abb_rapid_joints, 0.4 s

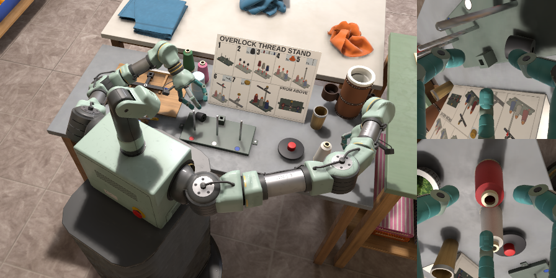R joints 98 54 -104 57 -115 105 14, 561 -513 146, 0 0 -100, -71 70 0, 65, tips 0 -41 146, 35 20 147, -35 20 147. L joints 50 36 -40 98 -120 106 120, 482 106 114, -10 -67 -73, -31 72 -62, 53, tips 0 35 147, 30 -17 147, -30 -17 146. Torso joints 285. Base. Camera -373 -507 1321, 49 32 -81, 54 -84 -1
T_ROB_R: MoveAbsJ [98.5,54.0,-104.0,57.4,-114.8,104.5,14.3], vmax, fine, tool0;
T_ROB_R: g_MoveTo 65.4;
T_ROB_R: Set_thumb [0.0,-41.0,146.4];
T_ROB_R: Set_index [35.0,20.2,147.0];
T_ROB_R: Set_middle [-35.2,20.3,146.6];
T_ROB_L: MoveAbsJ [49.8,36.2,-40.1,98.4,-119.8,106.5,120.0], vmax, fine, tool0;
T_ROB_L: g_MoveTo 53.1;
T_ROB_L: Set_thumb [0.0,34.9,146.7];
T_ROB_L: Set_index [29.9,-17.1,146.7];
T_ROB_L: Set_middle [-29.7,-17.2,146.4];
Set_torso [284.9];
Set_base [0.0,0.0,0.0];

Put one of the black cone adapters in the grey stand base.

T_ROB_R: g_MoveTo 65.6;
T_ROB_R: Set_thumb [0.0,-41.0,146.3];
T_ROB_R: Set_index [35.4,20.3,147.0];
T_ROB_R: Set_middle [-35.4,20.3,147.0];
T_ROB_L: MoveAbsJ [42.3,34.8,-32.2,93.8,-113.9,104.5,129.4], vmax, fine, tool0;
T_ROB_L: g_MoveTo 53.4;
T_ROB_L: Set_thumb [0.0,34.8,146.9];
T_ROB_L: Set_index [30.3,-17.2,146.8];
T_ROB_L: Set_middle [-29.8,-17.2,146.4];
